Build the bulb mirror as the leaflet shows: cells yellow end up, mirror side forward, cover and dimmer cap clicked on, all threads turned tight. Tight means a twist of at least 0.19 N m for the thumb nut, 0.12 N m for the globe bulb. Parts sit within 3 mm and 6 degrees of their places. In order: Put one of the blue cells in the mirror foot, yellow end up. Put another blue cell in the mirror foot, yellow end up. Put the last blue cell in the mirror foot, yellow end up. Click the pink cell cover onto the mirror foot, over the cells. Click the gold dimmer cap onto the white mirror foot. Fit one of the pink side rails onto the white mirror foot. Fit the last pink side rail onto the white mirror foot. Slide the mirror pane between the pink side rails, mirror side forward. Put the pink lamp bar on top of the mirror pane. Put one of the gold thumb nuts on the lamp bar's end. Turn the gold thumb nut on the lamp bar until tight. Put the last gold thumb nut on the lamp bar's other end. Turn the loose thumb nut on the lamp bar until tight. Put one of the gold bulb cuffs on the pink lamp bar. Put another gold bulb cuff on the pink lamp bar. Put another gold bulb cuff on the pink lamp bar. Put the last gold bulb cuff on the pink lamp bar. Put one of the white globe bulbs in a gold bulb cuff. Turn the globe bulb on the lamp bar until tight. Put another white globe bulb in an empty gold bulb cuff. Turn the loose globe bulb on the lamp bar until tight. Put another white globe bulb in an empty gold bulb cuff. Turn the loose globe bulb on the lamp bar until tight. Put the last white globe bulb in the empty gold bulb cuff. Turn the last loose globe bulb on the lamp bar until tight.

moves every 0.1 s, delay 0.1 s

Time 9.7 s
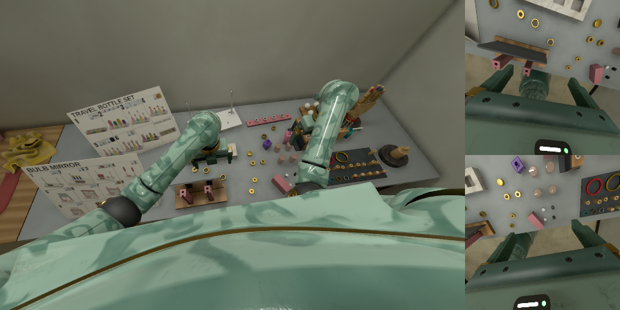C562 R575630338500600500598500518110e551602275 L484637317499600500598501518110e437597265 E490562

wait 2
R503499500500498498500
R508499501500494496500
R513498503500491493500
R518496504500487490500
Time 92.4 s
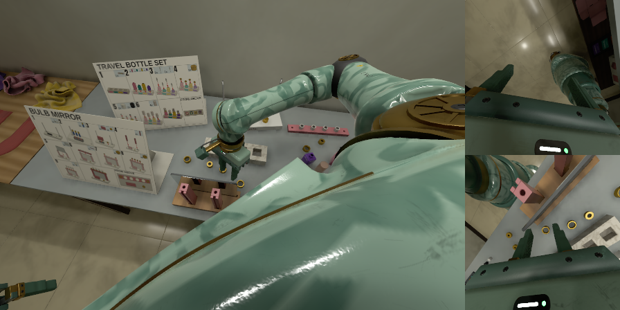C560 R498619305494598479424510564040e569558340 L387616226500600500583500556110e389542156 E465560

R485492470499469507500
R489494478499477505500
R493496485499485503500
R497498493
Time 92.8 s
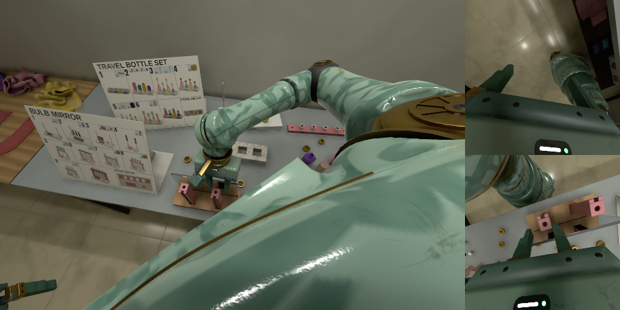C560 R492616292495597475403501523040e557562341 L387616226500600500583500556110e389542156 E465560

R500499498500498500500
R501500500500500500500
R500500500
hold
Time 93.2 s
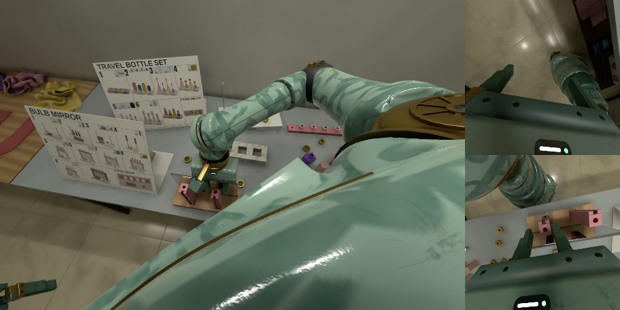C560 R491616290496597475401500516040e555562340 L387616226500600500583500556110e389542156 E465560

hold
R500501500500500500504
R499506501
R497511502500501501500
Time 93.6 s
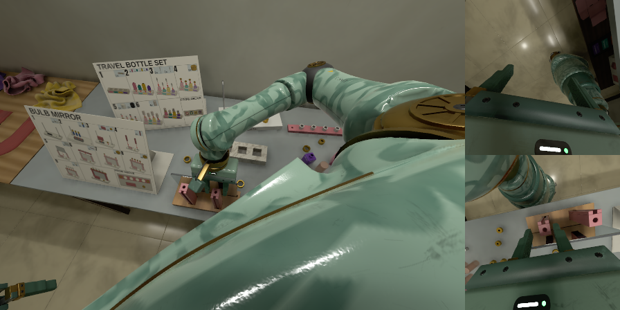C560 R491616290496597475401500516044e555562340 L387616226500600500583500556110e389542156 E465560

R497514500
R499515497
R500514496
R500511497
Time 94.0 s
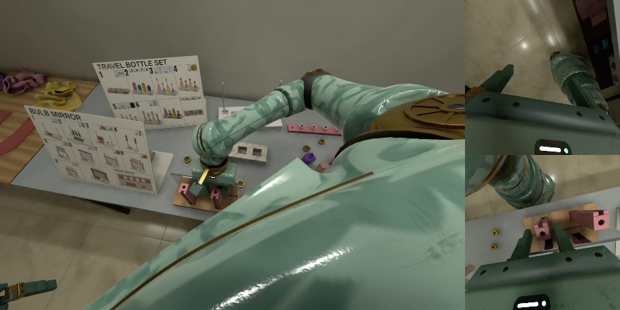C560 R490623290495597474402500517044e556566339 L387616226500600500583500556110e389542156 E465560

R500507498
hold
hold
hold
R500499500500500500460
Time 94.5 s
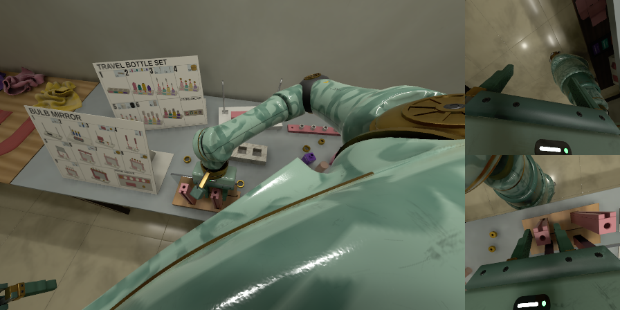C560 R490625289495597475402500517044e556568337 L387616226500600500583500557110e389542156 E465560

R500499500500500500460
R500500499500500500460
R500500499500500500490
R500500500500500500490
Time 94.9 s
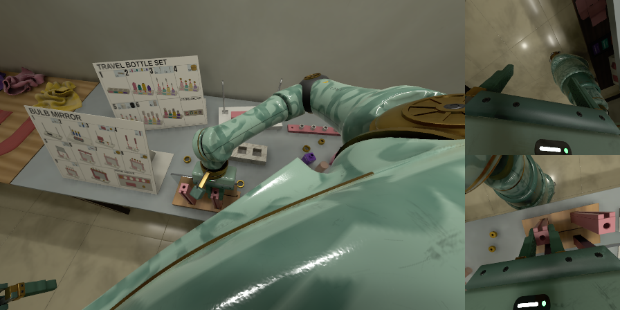C560 R489625289495597475402500517024e555568338 L387616226500600500583500556110e389542156 E465560

R500500500500500500490
R500495500
R501487500
R501476500
R500467500
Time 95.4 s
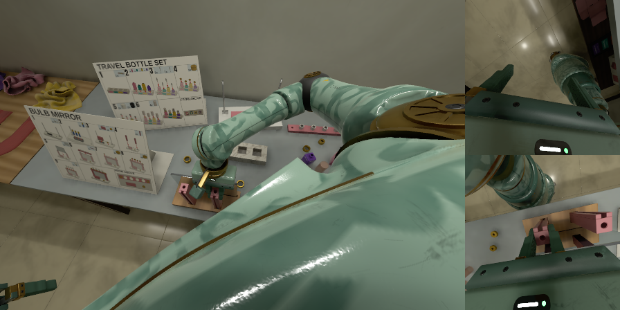C560 R490623289495597475402500517024e555566338 L387616226500600500583500556110e389542156 E465560

R500459500
R500453501
R500448501
R500446500500500499500
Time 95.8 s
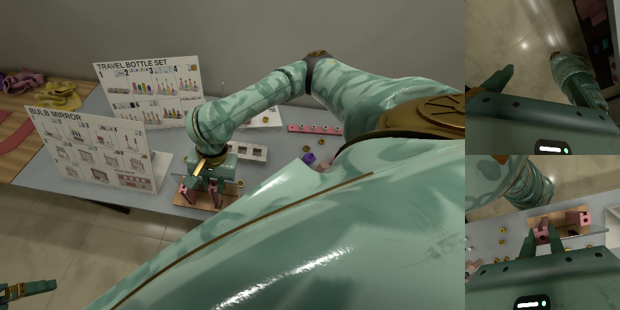C560 R489605289495597475402499517024e552555343 L387616226500600500583500556110e389542156 E465560

R501446502
R503447507
R508453516500504499500
R514463529500510499500
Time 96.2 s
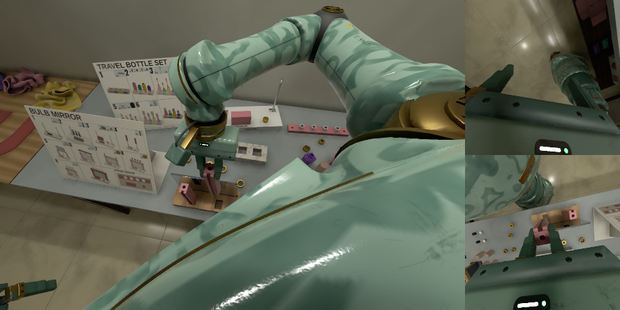C560 R490582291495597475402499517024e551537347 L387616226500600500583500556110e389542156 E465560

R519475539500514499500e548486497
R523487546501516499500
R524496549502517499500
R523499549502517499500
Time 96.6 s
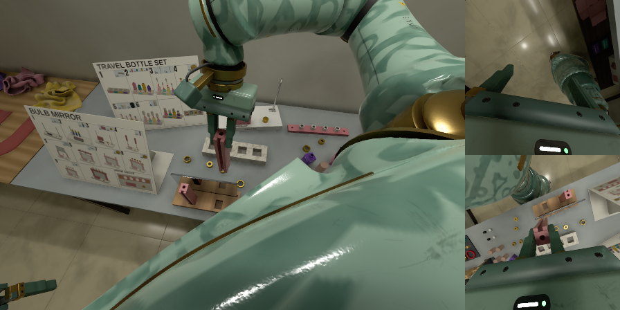C560 R498570306491597477406500535024e569529345 L387616226500600500583500556110e389542155 E465560

R523500550502517499500
R524501550502517499500
R525501550502516499500
R525501550502516499500
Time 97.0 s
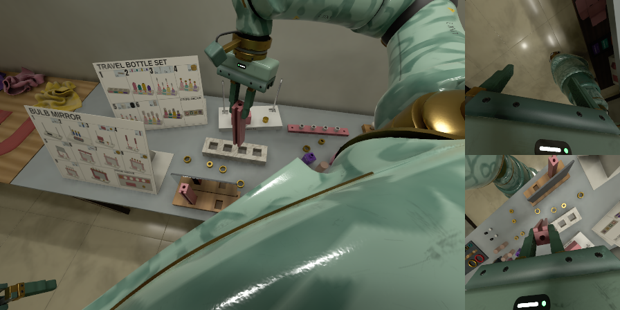C560 R508570327487597481418500558024e587529339 L387616226500600500583500556110e389542155 E465560

R525500551501517499500
R525500551501517499500
R525501551501516499500
R525501550501516500500
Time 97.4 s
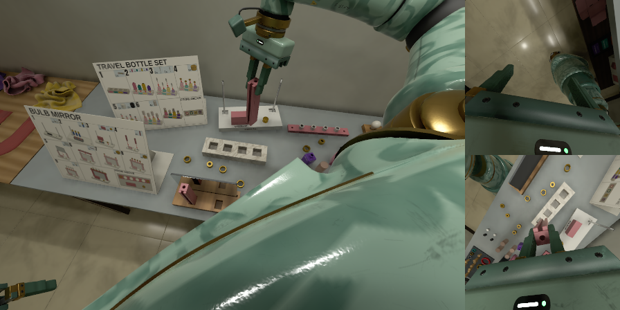C560 R519570348484598486434500576024e596530334 L387616226500600500583500556110e389542155 E465560

R525500550501517501500
R525500550501517501500
R525501550500516500500
R525501550500516500500
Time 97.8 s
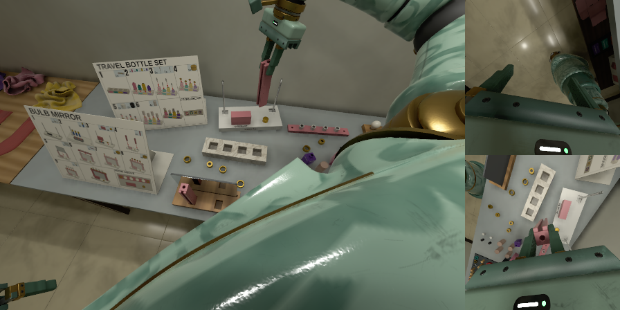C560 R530570369479597490455500589024e598530332 L387616226500600500583500556110e389542155 E465560

R525500550501517501500
R526500550501517501500
R525500548501516500500
R523500545501515500500
